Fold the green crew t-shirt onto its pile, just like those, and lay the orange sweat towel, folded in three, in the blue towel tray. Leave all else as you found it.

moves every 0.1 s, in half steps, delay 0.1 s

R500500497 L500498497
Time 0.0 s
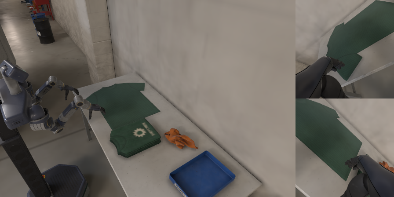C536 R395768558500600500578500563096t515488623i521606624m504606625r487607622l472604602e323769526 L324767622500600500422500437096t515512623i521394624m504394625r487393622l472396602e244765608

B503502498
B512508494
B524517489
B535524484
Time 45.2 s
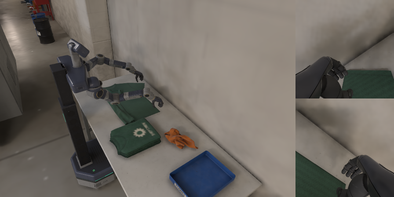C536 R521795620501600501586499551036t515522624i521572625m504572625r488572621l472575609e425764607 L479791734502600501417502444035t514479625i521428626m504428625r488427622l472425609e380721716

R496514492 L524530521503496500500
R497510495 L515518514501496498500
hold
L498500499
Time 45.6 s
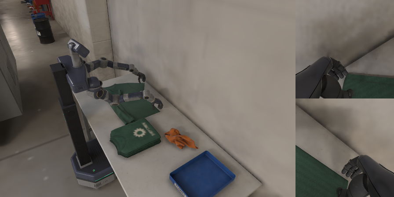C536 R521798619501600501586499551036t515522624i521572625m504572625r488572621l472575609e425766606 L483797739502600501419502441036t514479625i521428626m504428625r488427622l472425609e385725713

hold
hold
R497500498 L500500497
R497504498 L500504497
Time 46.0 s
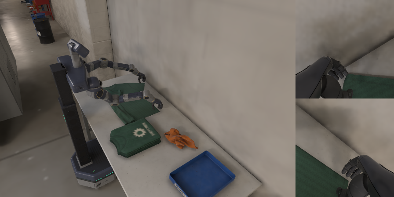C536 R520798619501600501586499551036t515522624i521572625m504572625r488572621l472575609e424766606 L484798739502600502419503441036t514479625i521428626m504428625r488427622l472425609e385725713

R498508496 L500506497
R498510496 L500508497
R497510495 L500512497499500502500
R495510496 L500514497
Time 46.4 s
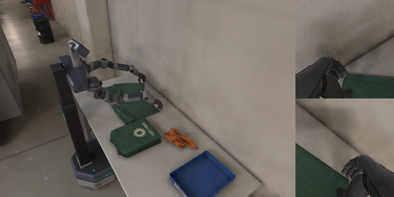C536 R520801618501600501586499551036t515522624i521572625m504572625r488572621l472575609e424767605 L484800739502600501419502441036t514479625i521428626m504428625r488427622l472425609e386726712

R497510498 L498512496
R497510498 L498510496
R497506498 L498508499
R497504498 L500506497499500502500
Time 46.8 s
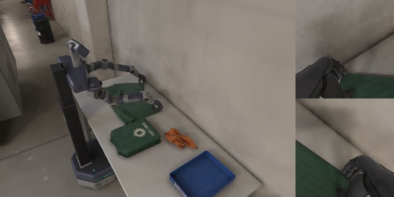C536 R520803618501600501586499551036t515522624i521572625m504572625r488572621l472575609e423768604 L484803739501600501419502441036t514479625i521428626m504428625r488427622l472425609e387728711

hold
Lt501500500
hold
L497502498
R500502497t501499500 Li500499499
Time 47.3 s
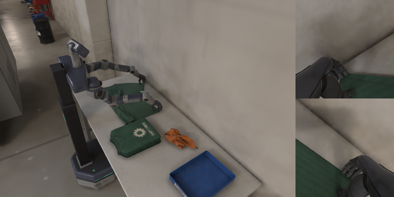C536 R520803617501600501586499551035t515522624i521572625m504572625r488572621l472575609e423768604 L484803739501600500419501441036t515479625i521428625m504428625r488427622l472425609e388728710

L497504498
R498504499t501500500r500498500l500498500 Lt501499500r500503500l500503500
R497504498t500507499i500497500m500499500r500495500l500495500 L495504496t501493499i500503500m500501500r500506500l500506500
R495504496t501515497i500493499m500497499 L494504495t501486497i500508499m500503499
R495504496t502525493i499487497m500494498 L494504495t502475493i500513498m500506498
R495502496t503530489i499484496m501491498r500498500l500498500 L495504496t503470489i500516496m500509498r500502500l501502500
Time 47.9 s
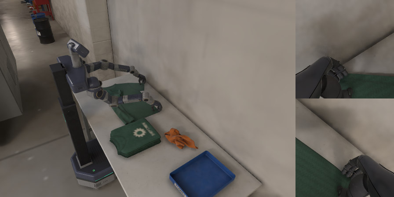C536 R519803617501600501586499551023t516531622i521568625m504570624r488568621l472570609e423768604 L484803738501600500419501441024t515470623i521433624m504430624r488432622l472430609e387728710

R495500496i499487496m501491498r500497500l500497500 L494502495t503477490i500513496m500508498r500503500l501503500
R494498498t501512495m500493499r500495500l500495500 L492500494t501489496i499509498m500507499r500505500l500505500
R494498498t501508498i500491498r500495500l500495500 Lt500496499i499507499r500505500l500505500
R495500496t501506498r500496500l501495500 L494500495t501497500r500504500l500505500
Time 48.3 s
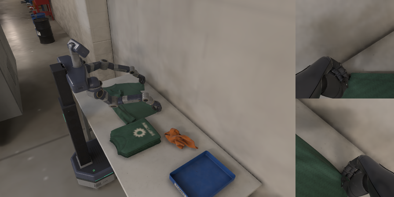C536 R518803617501600501586499551000t517548617i520561623m504561622r488564621l472566609e422769604 L483803738501600500419501441000t517450617i521442623m504440622r488437622l472434609e386728711

R497500495t501505499m500498501r500496500 L494500495t501497500m500502501r500504500l500504500
R495500496i500490497m500497500r500496500l500497500 L494500495t501497500r500504500l500504500
R495500496i500490497l500497500 L494500495m500502501
R495502496t501509496i500487496m500496499r500498500 L494502495t501494498i500508498m500503500r500503500l500503500
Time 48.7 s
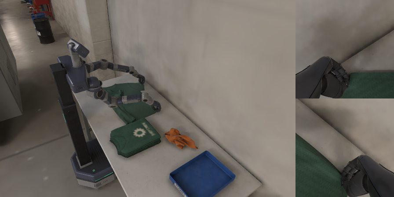C536 R518803616501600501586499551000t517548619i521561624m504559623r488559621l472561609e421769603 L482803737501600500419501441000t516451619i520443623m504442623r488442622l472440609e385728712

R495502496t501511495i499486495m500495499l500498500 L494502495t501493497i500509497
R494502495t501514493i499484494r500499500 L494502495t502489495i500512496m500503499r500502500l500502500
Rt501516492i499483494m501495498r500499500l500499500 L494502495t502486493i499513495m500504498r500502500
R495502496t502517491i499482493m501494497r500498500l500499500 Lt503485492i499514495m500504498l500501500
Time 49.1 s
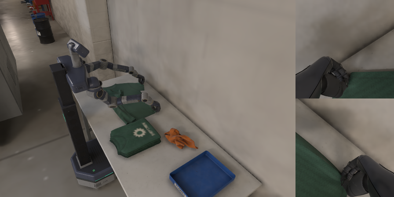C536 R517803616501600501586499551000t517549619i521561625m504557624r488557621l472559609e420770603 L481803737501600500419501441000t516450618i521443624m504445623r488444622l472443609e384728713

R495502496t502517491i499481493m501494498l500498500 L495502493t503484491i499516494m500504498l500501500
R495502496t502518491 L494502495r500501500l500501500
Rr500499500 Lt503484491i499517493m501504499r500501500l500502500
Rt501519490i498480492m500493497r500499500l500499500 Lr500502500
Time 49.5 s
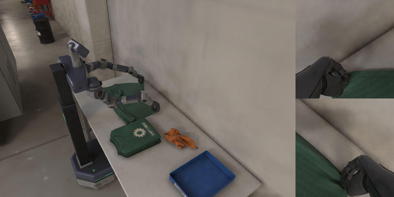C536 R516803615501600501586498551000t518549619i522561625m505557624r488555621l472557609e420770603 L481803736501600500419501441000t515448618i521444624m504446622r488446622l472444609e384728713

Rr500498500l500499500
Ri499479492 Lt503483491i499517493m500504498
Rl500499500
Rm501493497
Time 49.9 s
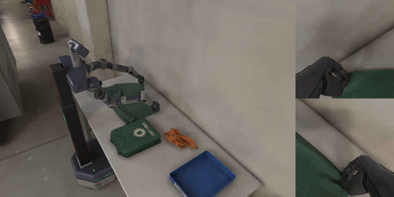C536 R516803615501600501586498551000t517549619i521561626m504557624r488554621l472556609e420770603 L481803736501600500419501441000t515448618i521444625m504447623r488447622l472445609e384728713

Rt502519489m501493497 Lr500501500l500501500
Li498517493m500505499
Lm500505498
Rt501520489 Lt504483490
Lt504482490i498518492m501505498r500501500l501501500
R497502500500498500500 L497500498
R496498499m500492497r500499500 L495492496
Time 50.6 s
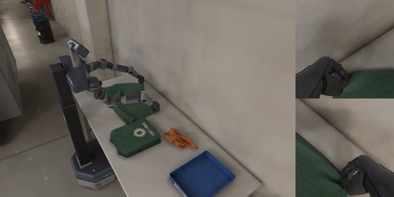C536 R516803615501600501586498551000t518549620i522561626m505556624r488553621l472555609e420770603 L481803736501600500419501441000t515448619i520444625m504448623r488449622l472446609e384728713

R496494499500500500500l500499500 L492480497503500500500i500519492
R497488498i497479492 L491466495502502497500e487476513
R495484496501500498500 L486458492
R494480495502500497500 L483456489501502498500
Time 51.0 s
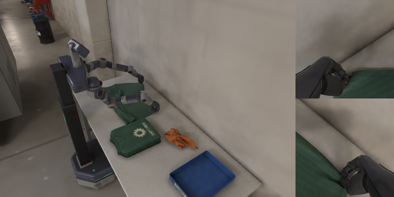C536 R516801615502600501586498551000t517549620i520561626m504555624r488553621l472555609e420770603 L479797735502600501419502442000t515448619i519443625m504448623r488449622l473447609e380723716

R494482495i500478491r500499500 L483458486501502498500t504481489l500501500
R494484495501500498500l501499500 L481458488502502497500t500508505i502505500m500502502r500504500l500504500
R492484494502500497500t503521488 L479460488502502497500
R491484493501500496500 L475460486502502497500i501507499r500499499l500501500e473474515
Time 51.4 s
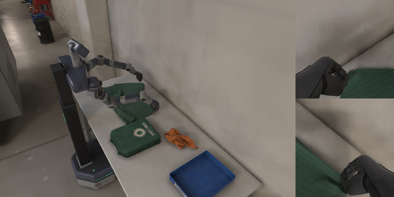C536 R515798615503600502586496551000t516549620i519561626m504555624r488552621l472554610e418770603 L476789733504600503418505443000t515451621i521443626m504449625r488451622l472449609e374718720

R491486493501500496500e492502504 L474462482502502497500t501495498i499510496m500503498l500497500e472472513
R489486494502500497500m501493496 L470464479502502497500t500495498i499509497m500502498r500497500e467476513
R492490494 L480474487t500501500i499505498m500500499
R495498496
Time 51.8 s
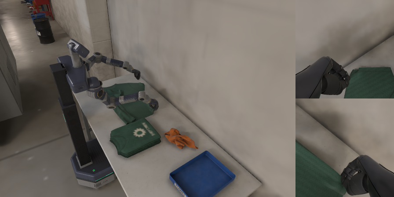C536 R513795613506600504586493551000t516550620i519561626m504555624r488552621l473554609e417772603 L470781730507600505417508445000t515452622i522445626m504450625r488449621l473448609e368713722

hold
Lt500501500i500504499
hold
hold
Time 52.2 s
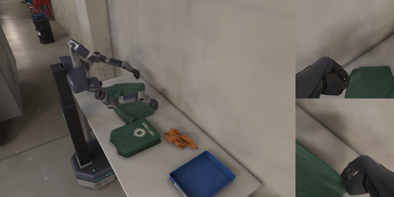C536 R513795613506600504586493551000t516550620i519561626m504555624r488552621l473554609e417772603 L470781730506600505417508445000t515454622i522445626m504450625r488449622l472447609e368713722

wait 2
Lt499501500
hold
L501498498t499502500i499503499
L503500500t499505501i500501499m500498500r500498500l500498500
L506504502t499510502i500496500m500494501r500494500l500495500
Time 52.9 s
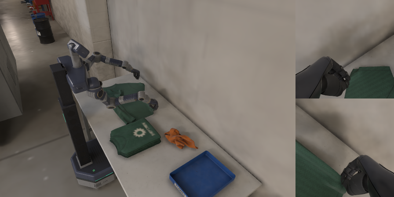C536 R513795613506600504586493551000t516550620i519561626m504555624r488552621l473554609e417772603 L470781730506600505417508444000t515454622i522445626m504450624r488449622l472447609e369713722

L510506503499500502500t499511502i500494500m500492501r500493500
L515508504t500511501i500493500m500491501r500492500l501493500
L516510505499500502500m500494500r500494500l500494500
L513510505499500502500t500506500i500495500m500494500r500493500l500493500
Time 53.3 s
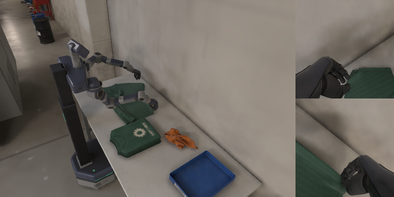C536 R513795613506600504586493551000t516550620i519561626m504555624r488552621l473554609e417772603 L473784731505600504417506444013t514468624i522439626m504440625r488440622l473439609e372715721

L512510504499500502500t500504500l500494500
L512512504499500502500t500505500i499495500m500494500r500494500l500493500
L512514504499500502500m500496500
L509514505t501505501i499495500m500494500r500495500l500494500
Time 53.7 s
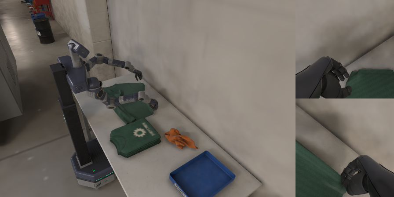C536 R513795613506600504586493551000t516550620i519561626m504555624r488552621l473554609e417772603 L476786733503600502417504444023t514472624i521434626m504434625r488434622l473432609e375718719

L509514502499500502500
L509514502t500506500i500494499m500494500r500494500l500494500
L508514503t500504500r500496500
L508516503t500505500i500495500m500495500r500495500l500495500
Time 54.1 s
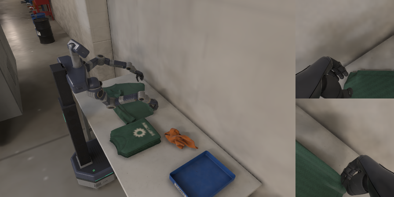C536 R513795613506600504586493551000t516550620i519561626m504555624r488552621l473554609e417772603 L479790734502600501417503444036t515479624i521428625m504427625r488427622l473425609e378720718

L506518502500500500500t500504500i500496500m500496500r500496500l500496500
L506516499t500506500i500495500m500495500r500495500l500495500
L506514499r500496500e517506491
L503514500t500504500i500496500m500496500r500496500l500496500
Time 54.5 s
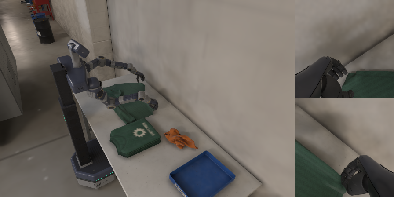C536 R513795613506600504586493551000t516550620i519561626m504555624r488552621l473554609e417772603 L480794734502600501417502444046t515483624i521423625m504422625r488422622l472420610e381722716

L502510501499500502500m500498500
L500508500
L500506497
L500508497
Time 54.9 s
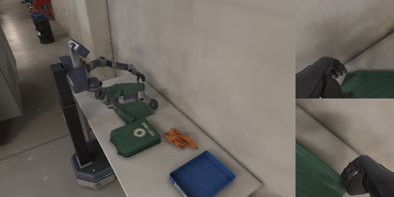C536 R513795613506600504586493551000t516550620i519561626m504555624r488552621l473554609e417771603 L481797735501600500417501444051t515486624i521420625m504420625r488419622l472417610e382724715

L498510499
L498514499
L498516499
L498516499
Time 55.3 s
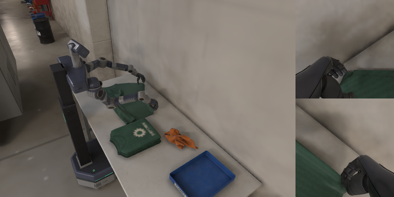C536 R513795613506600504586493551000t516550620i519561626m504555624r488552621l473554609e417771603 L481799735501600500417501444051t515486624i521420625m504420625r488419622l472417610e383726714

L498512499
L500510497
L500508497
L497506498
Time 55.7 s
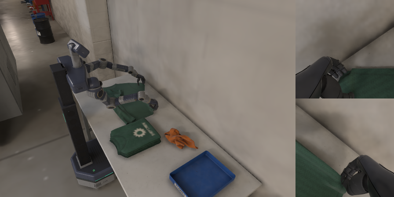C536 R513795613506600504586493551000t516550620i519561626m504555624r488552621l473554609e417771603 L481802735501600500417501444051t515486624i521420625m504420625r488419622l472417610e383727714

L497502498
hold
Lt501501500
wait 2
L498502499
L498504499r500503500l500503500
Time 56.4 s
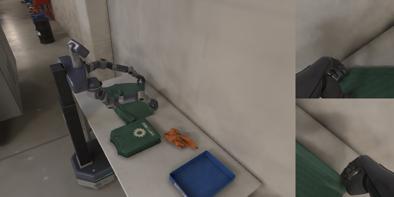C536 R513795613506600504586493551000t516550620i519561626m504555624r488552621l473554609e417771603 L481803735501600501417501444052t515486624i521420625m504420625r488419622l472417610e383728714

L497504498t500493500i500503500m500502500r500506500l500506500
L495504496t501485498i500507499m500504499
L494504495t502475495i500513498m500507498l500504500
Lt503467490i500518497m500510498r500504500l500504500
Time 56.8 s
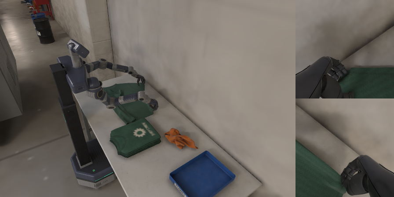C536 R513795613506600504586493551000t516550620i519561626m504555624r488552621l473554609e417771603 L481803735501600501417501444039t515478624i521424625m504423625r488425622l472422610e383728714

L495502496t502477493m500509499r500505500l500505500
Lt501491498m500507500r500507500l500507500
L494500495t499504503i500502501m500504501r500508500l500508500
Lt499506504i500501501
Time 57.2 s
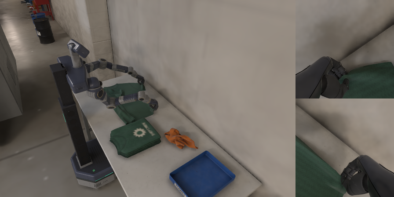C536 R513795613506600504586493551000t516550620i519561626m504555624r488552621l473554609e417771603 L480803734502600501417502444004t517455618i521438623m504434623r488432622l472431610e382728714

L494500498t499509504i500499501m500500501r500502500l500502500
L495502496t499512504i500496501m500499501r500499500l500499500
L495502496t499513503i500494502m500498501r500497500l500497500
L494502495t499508502i500497502m500500501r500500499l500499500
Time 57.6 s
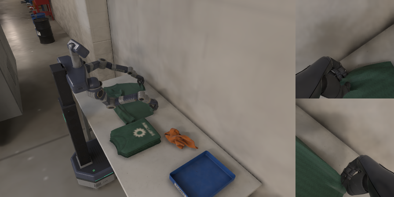C536 R513795613506600504586493551000t516550620i519561626m504555624r488552621l473554609e417771603 L480803734502600501417502444014t516465623i521437624m504434624r488434622l472432610e382728715

L492502497t499503501i500496501m500498501r500503500l500503500
Lt500495499i500500499m500501500r500504500
L495504496t501485496i500505498m500503499r500503500l501504500
L494504495t502477492i500511497m500506498r500502500
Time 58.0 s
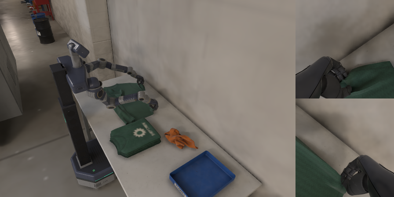C536 R513795613506600504586493551000t516550620i519561626m504555624r488552621l473554609e417771603 L479803734502600501417502444018t515467623i521435624m504434625r488436622l472434610e381727715

L494502495t503473488i499514496m500507498
Lt503480490i499512496m500506498r500502500l500501500
L494500495t503482491m500505499l500502500
Lt503482491i500514496r500502500e503494500
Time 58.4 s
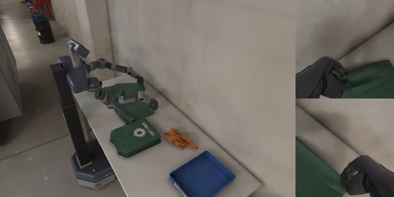C536 R513795613506600504586493551000t516550620i519561626m504555624r488552621l473554609e417771603 L478803733502600501417502444000t515454620i520439623m504439623r488438621l473436610e380727715

L494502498t503481490m501505498r500502500l500502500
L494502498i500515495m501506498r500502500l500502500
L494502495t503480489i499516494r500502500l500502500
Lm500506498r500502500
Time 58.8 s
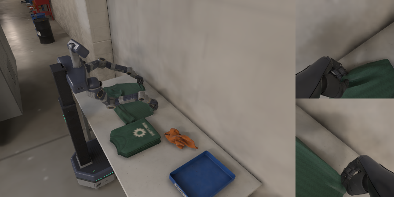C536 R513795613506600504586493551000t516550620i519561626m504555624r488552621l473554609e417771603 L478803733502600501417502444000t516454620i521439624m504440623r488441621l473439610e380726716

L495502496502500501500m500506498
Lt503479489l500501500
Lm500506498
Li499517494
